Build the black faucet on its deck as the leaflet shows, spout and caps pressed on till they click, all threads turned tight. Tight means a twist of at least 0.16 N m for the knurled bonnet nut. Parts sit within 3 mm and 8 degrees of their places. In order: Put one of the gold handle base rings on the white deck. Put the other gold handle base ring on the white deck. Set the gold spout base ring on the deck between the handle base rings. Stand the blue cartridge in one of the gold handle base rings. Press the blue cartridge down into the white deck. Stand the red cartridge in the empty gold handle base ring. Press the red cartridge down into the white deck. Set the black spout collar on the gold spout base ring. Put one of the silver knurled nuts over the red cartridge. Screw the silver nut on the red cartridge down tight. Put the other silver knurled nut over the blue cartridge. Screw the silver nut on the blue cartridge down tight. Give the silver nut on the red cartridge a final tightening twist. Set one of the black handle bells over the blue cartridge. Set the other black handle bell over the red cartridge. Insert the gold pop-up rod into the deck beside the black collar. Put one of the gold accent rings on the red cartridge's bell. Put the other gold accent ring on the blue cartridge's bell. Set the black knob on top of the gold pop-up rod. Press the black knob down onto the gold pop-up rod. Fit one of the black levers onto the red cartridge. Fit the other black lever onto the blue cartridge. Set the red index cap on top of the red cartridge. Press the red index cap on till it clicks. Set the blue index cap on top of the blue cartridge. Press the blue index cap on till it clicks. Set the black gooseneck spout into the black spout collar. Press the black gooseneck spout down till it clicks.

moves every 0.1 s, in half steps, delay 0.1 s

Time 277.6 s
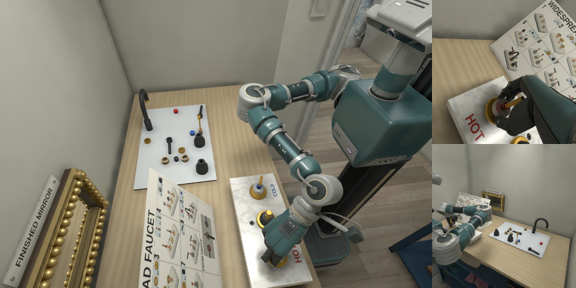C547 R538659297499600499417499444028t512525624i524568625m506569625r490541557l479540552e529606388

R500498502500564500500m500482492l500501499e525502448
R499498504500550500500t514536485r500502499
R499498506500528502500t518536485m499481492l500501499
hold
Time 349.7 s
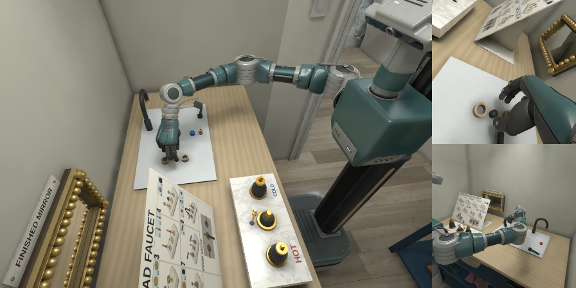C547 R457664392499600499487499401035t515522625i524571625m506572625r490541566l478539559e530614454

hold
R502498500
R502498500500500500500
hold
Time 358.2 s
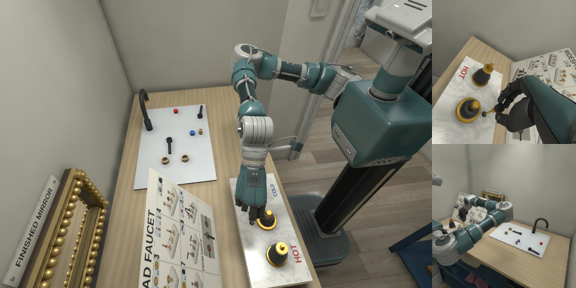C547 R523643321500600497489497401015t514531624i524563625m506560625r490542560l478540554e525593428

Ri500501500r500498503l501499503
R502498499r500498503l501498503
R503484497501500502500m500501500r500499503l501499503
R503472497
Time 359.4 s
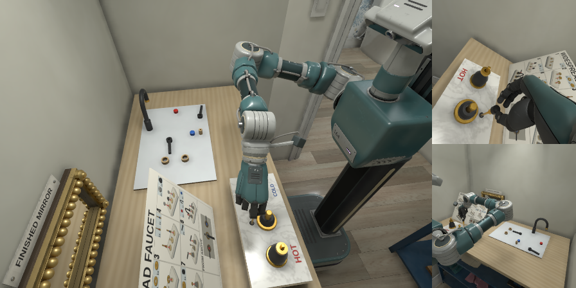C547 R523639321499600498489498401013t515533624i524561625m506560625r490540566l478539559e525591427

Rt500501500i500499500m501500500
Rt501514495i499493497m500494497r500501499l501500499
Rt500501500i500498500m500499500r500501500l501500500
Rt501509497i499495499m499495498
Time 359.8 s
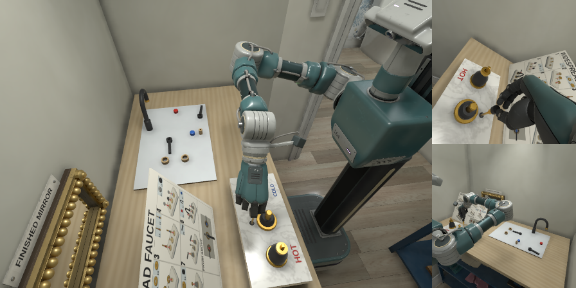C547 R523639321499600498489498401000t516541622i523555624m506556624r490540565l479539559e525591427

Rt503521490i498489496m499490495r500500498l500501498
Rt499497502i500501501m500501501r500500501l500500501
Rt499495502i500502501m500503502r500500499l500500499
Rt499492503i500503501m501504503r500500502l500500501
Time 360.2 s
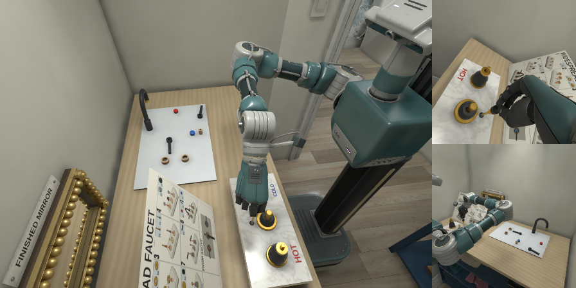C547 R523639321499600498489498401000t516544622i523554625m506553624r490540565l479539559e525591427

R502502500r500500501
R501506502502500500500
R501510502
R502512499
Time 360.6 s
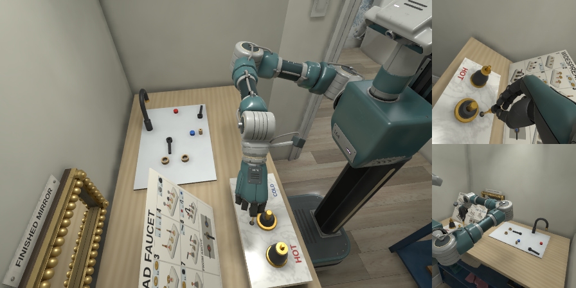C547 R523639321499600498489498401004t515538624i523557625m507556626r490540566l478539559e525591428

R503512497
R504512499m500501500
R504516499
R504520499i501500500
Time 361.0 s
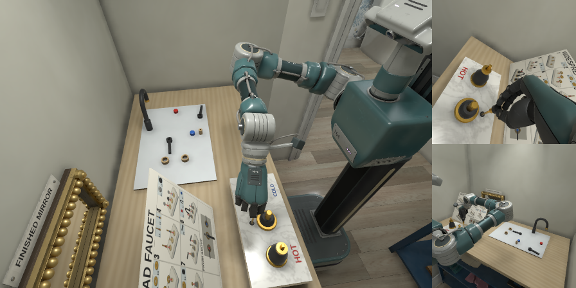C547 R523641321498600498489498401003t515537624i523556625m506555624r490540566l478539559e525591428

R504526501m500503502
R502530500t501500500
R502526500m499500500
R502514500m500499500
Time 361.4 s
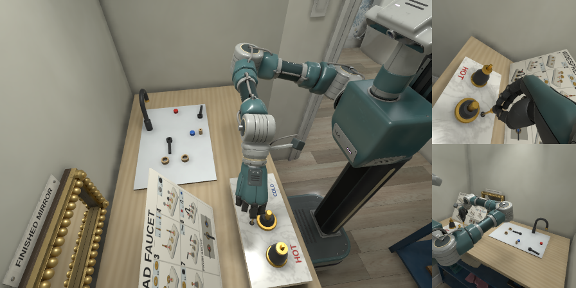C547 R523641321498600497489497401004t514537624i524556625m506557626r490540566l478539559e525592428

R502502500e502492500
R504490501t502500501
R504486501
hold
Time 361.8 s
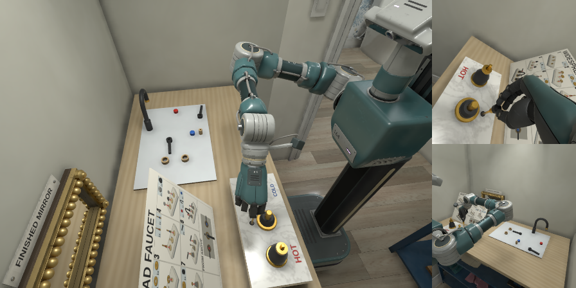C547 R523640321499600499489498401004t515537625i524557625m506556626r490540566l478539559e525591427

Rt499500500i499500500
hold
hold
hold
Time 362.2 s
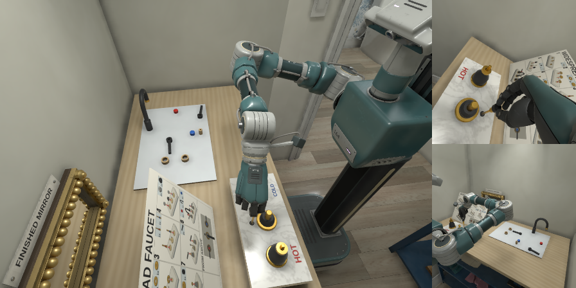C547 R523639321499600498489498401004t515537625i523557625m506556626r490540566l478539559e526590428

hold
Rt500495500i500505500m500506500
Rt500489500i500511500m500511500
Rt500489500i500511500m500512500
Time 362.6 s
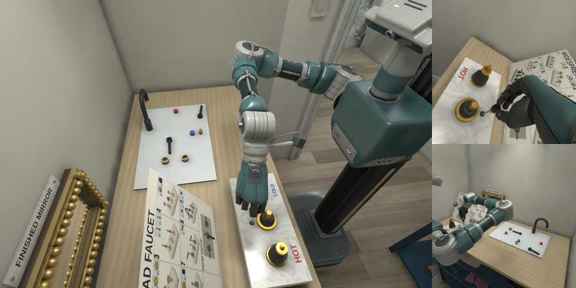C547 R523639321499600498489498401009t515535625i523559625m506559626r490540566l478539559e526590428

hold
hold
hold
hold
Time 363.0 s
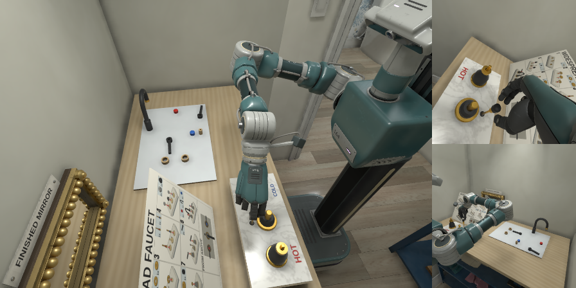C547 R523639321499600498489498401028t515526625i523568625m506569626r490540566l478539559e526590428

hold
hold
hold
hold
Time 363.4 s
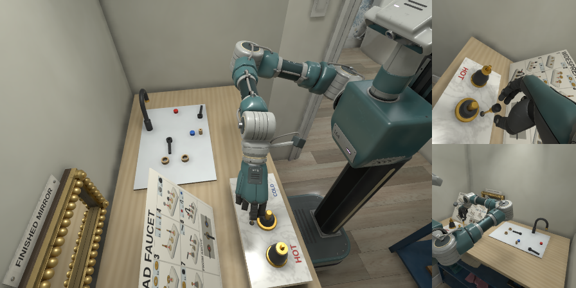C547 R523639321499600498489498401028t515525625i523568625m506569626r490540566l478539559e526590428

hold
R503506497
R503514495
R503520495
R503520497
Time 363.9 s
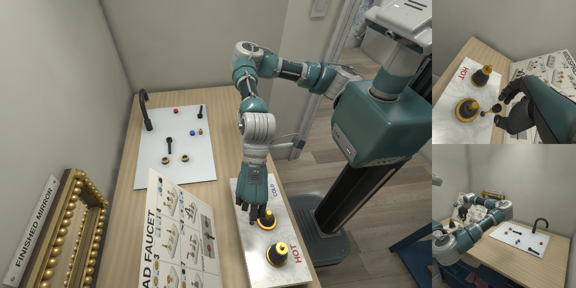C547 R523641321499600499489498401028t515525625i523568625m506569626r490540566l478539559e525591427

R502514499
hold
hold
Rt500502500m500499500
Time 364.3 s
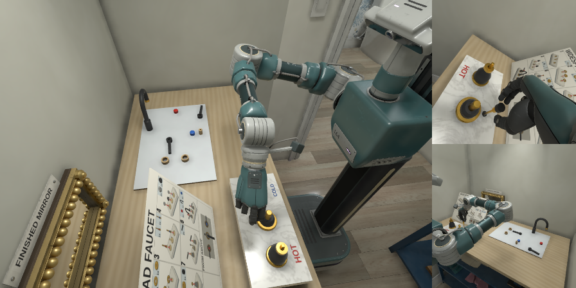C547 R523644321499600498489498401028t515525625i523568625m506569626r490540566l478539559e525592427

Rt500507500i500495500m500494500
hold
Rt500506500i500495500m500494500
Rt500506500i500495500m500494500
Rt500505500i500495500m500494500
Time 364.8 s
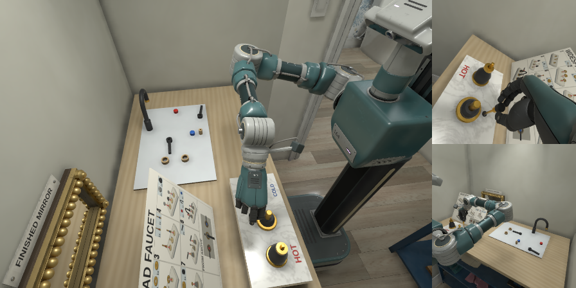C547 R523644321499600498489498401016t515532625i523564625m506563626r490540566l478539559e525592427

Rt500501500i500499500m500494500
Rt501505498i500498499m500498499
Rt501509497i500497499m500498498r500500497l501500498
Rt501509497i500498499m500499498
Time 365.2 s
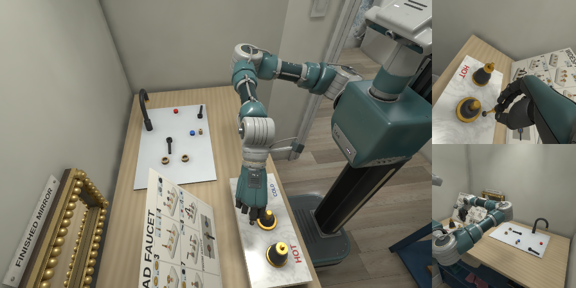C547 R523643321499600498489498401013t515532625i524562626m507559626r490540566l478539559e525592427

Rt500506498r500500497l501500497
Ri499497499r500500497
Rt500505499i499496499l500501498
R502498499r500501498
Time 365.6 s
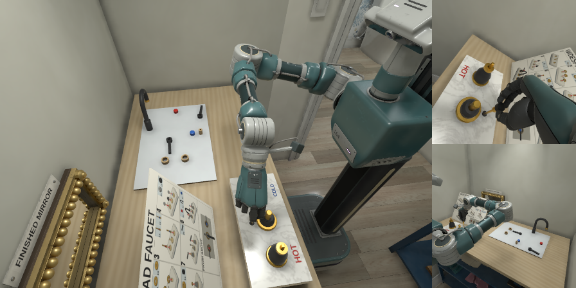C547 R523644321499600498489498401012t515534624i524562625m507560625r490540562l479539556e525592427

R504494499
R502492499
hold
Rt501506498
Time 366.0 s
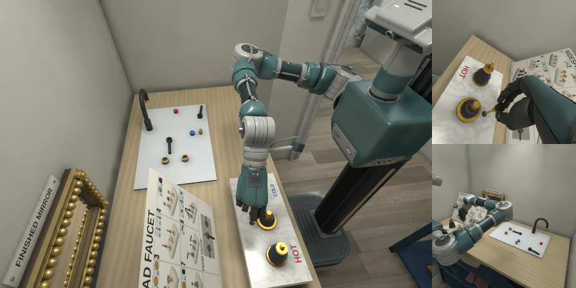C547 R523643321499600499489498401012t515534625i524562625m507560625r490541561l479540555e525592427

R502500499l500500499
Rr500500499
R502502499
R502506500
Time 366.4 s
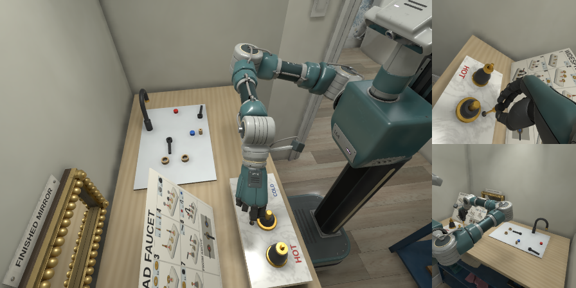C547 R523643321499600498489498401012t515534624i524562625m507560625r490541560l478540554e525592427

R502508500r500501499
Rt500507498
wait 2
Rt501505499i499497499
Rt500501500i500499500m500499500
Rt500499500i500501500m500501500
Rt500499500i500502500m500502500
Rt500498500i500502500m500503500
Rt500497500i500503500m500503500
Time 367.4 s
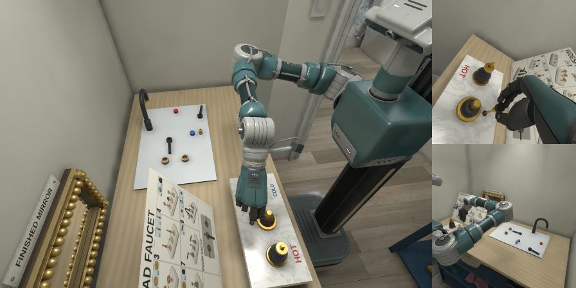C547 R523644321499600498489498401015t515533625i524563626m507561625r490542559l478540554e525593427

Rt500493500i500506500m500506500r500499501l500500501
Rt500492500i500507500m500508500r500498503l500499502
Ri500504500m500506500r500498503l500499504
Rr500499503l501499504
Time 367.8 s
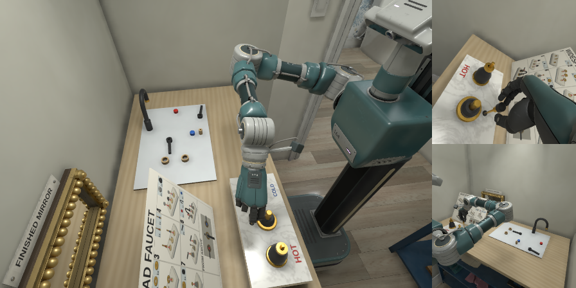C547 R523644321499600499489498401027t515527625i524569626m507567625r490541561l478540555e525593427

Rr500500502
Rr500500502
R502496499r500500502l500500501
R502482499
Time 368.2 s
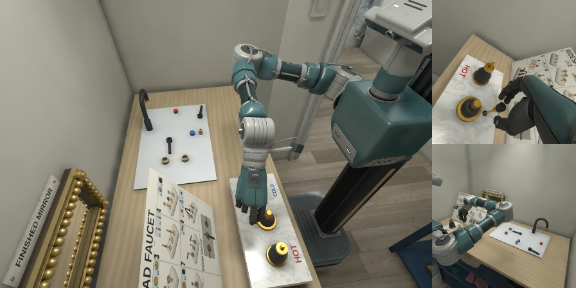C547 R523644321499600499489498401032t515524625i524571626m507570625r490540564l479539559e525593427

R500470502500502500500
R488470516500508500500
R473478537500516500500e508486535
R453490561500524500500e512490560
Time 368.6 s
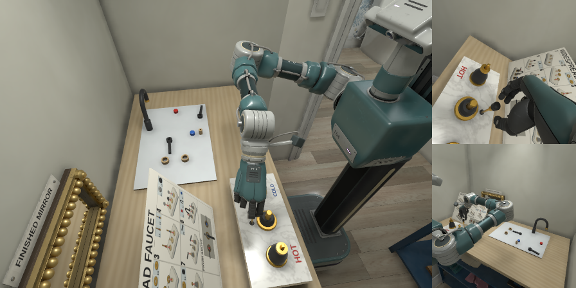C547 R522639323499600498486498401032t515524625i524571626m507570625r490540565l479539560e526591429

R438502580500530500500e516498574
R432512589500534500500e519506578
R432516589500534500500e519510574
R432518589500534500500e521514569
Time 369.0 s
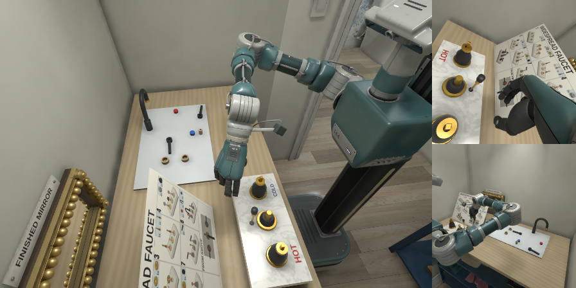C547 R509640340499600498465498406032t515524625i524571626m507570625r490540565l479539560e529590443

R430520588500534500500e523516567
R432522589500534500500e524514557
R432522589500532500500e525512553
R432522589500532500500
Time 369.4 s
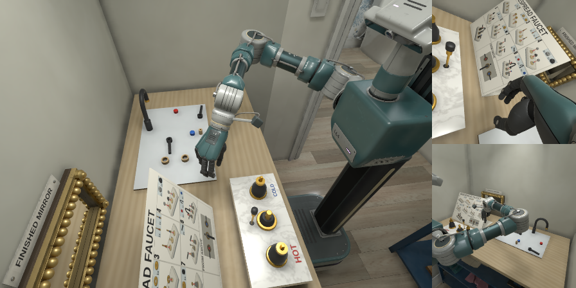C547 R494644359499600498444498417032t515524625i524571626m507570625r490540565l479539560e533592456

R430522588500534500500
R430522586500534500500
R430522588502534500500
R432522589502534500500e516510526
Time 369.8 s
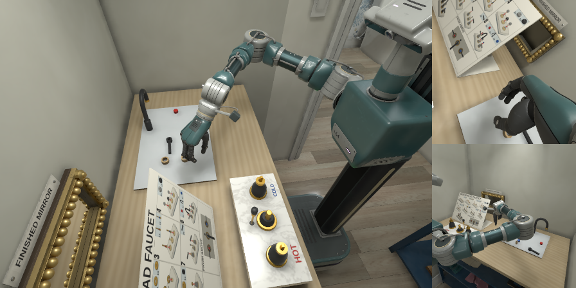C547 R480649377499600497426497433032t515524625i524571626m507570625r490540565l479539560e538596466

R432522589500534500500e513510522
R432520587500534500500e510510517
R432524589500534500500e507512512
R432526587500532500500
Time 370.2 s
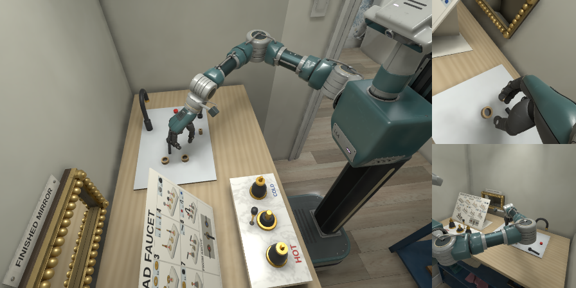C547 R465653396499600498412498453032t515524625i524571626m507570625r490540565l479539560e541598470

R432528587500532500500
R435532583502532500500
R441534575502530500500
R459534552502524500500
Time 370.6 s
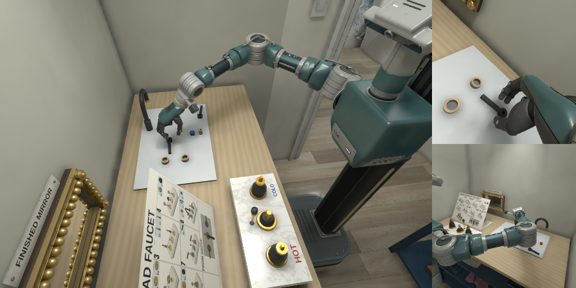C547 R451660414499600498404499474032t515524625i524571626m507570625r490540565l479539560e541601471

R476528531500516502500
R491516512500508502500
hold
hold
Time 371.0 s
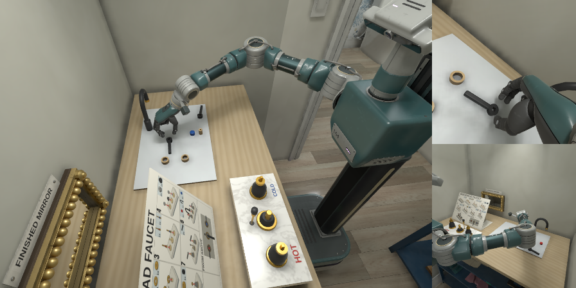C547 R446665420499600498401499484032t515524625i524571626m507570625r490540565l479539560e540605470

hold
hold
hold
R503496497
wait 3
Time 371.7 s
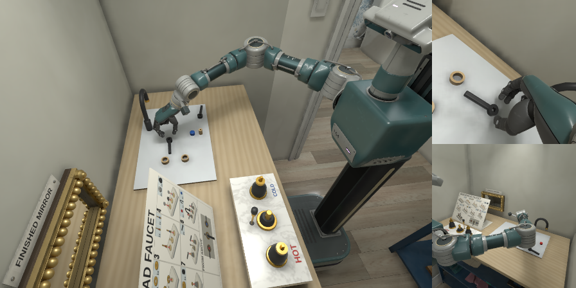C547 R446665420499600498401499483032t515524625i524571626m507570625r490540565l479539560e540604470

R500512498502500500500
R501526496e490506489
R501534496502500500500
R500530498
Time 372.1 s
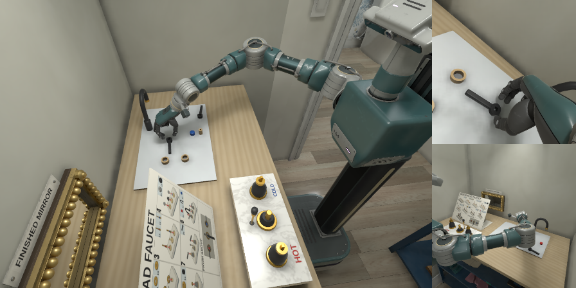C547 R446668420499600499401499483032t515524625i524571626m507570625r490540565l479539560e539605469

R502526499502502500500
R502520499
R503510497
hold
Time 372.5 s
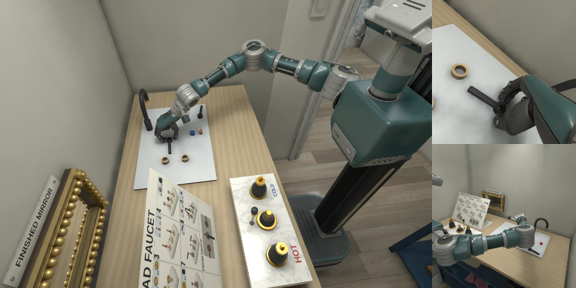C547 R446673420499600500401499484032t515523625i524571626m507570625r490540565l479539560e539607468

R502500499
hold
Rt501504500i500497500m500497500
Rt500506500i500494500m500495500
Rm500495500
Rt500506500i500494500m500495500
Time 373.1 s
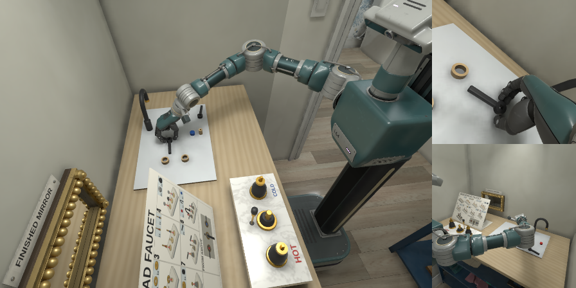C547 R446673420499600500401499484027t515525625i524568626m507568625r490540565l479539560e538607468

Rt500506500i500494500m500495500
Rt500501500i500499500m500495500
Rt500501499m500494500
Rt501510498i499495499m499497499
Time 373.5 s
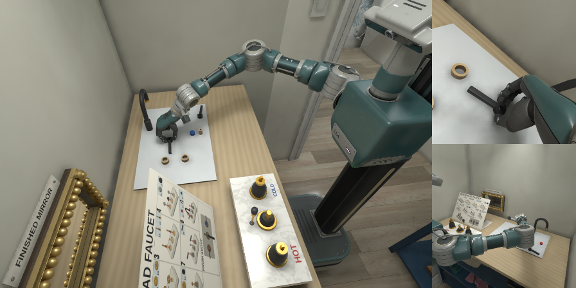C547 R446673420499600500401499484020t515528625i524564626m507562626r490540565l479539560e538607468

Rt502520494i498489497m499494497r500501498l500500498
Rt503529490i498486496m499491495r500500497l501500497
Rt503530489i498486495m500489494
Rt503528490i498485495r500500497l501501497
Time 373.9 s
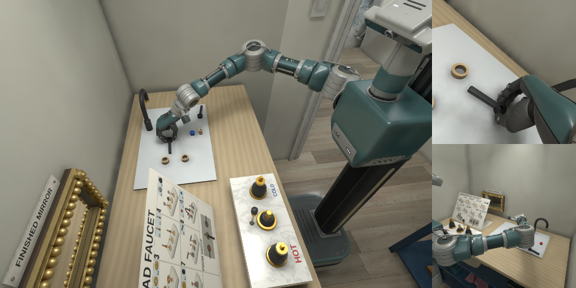C547 R446673420499600500401499484017t515530625i524563626m506561625r490540563l479539557e538607468

Ri497485495r500500497
Rl500500498
Rr500500497l500500498
R502498499
R506486493r500501498l500501498
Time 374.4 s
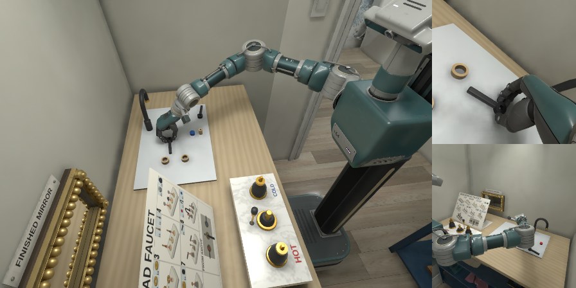C547 R446673420499600500401499484017t514530625i524563626m507561625r491540560l479540554e538607468

R514470485
R530456460
R547452439r499501499l500501499
R560456422e496470491
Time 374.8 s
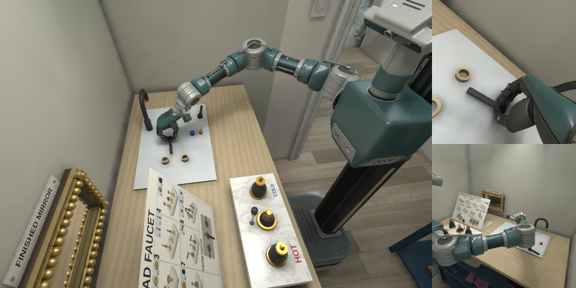C547 R449669417499600500401499484017t514530625i524563626m507561625r491541558l479540552e539605469

R565460417
R568464413t504527490r500501499l500501499
R566466411500502500500
R566468411e483474467
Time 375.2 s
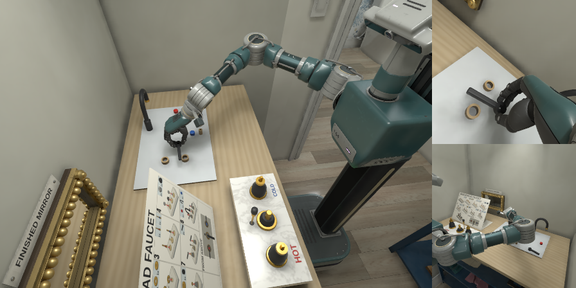C547 R461661400498600500401498484017t514530625i524563626m507561625r490542557l478542552e539599467

R568470411
R568470411
R568470411
R568470411
